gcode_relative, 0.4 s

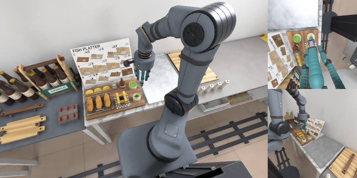R 414 -17 228, 0 0 -100, -77 -64 0, 42. Base. Camera 7 149 801, 53 -15 -84, -27 -96 0

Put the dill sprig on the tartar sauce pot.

G91 G1 X-0.1 Y-2.4 Z6.1
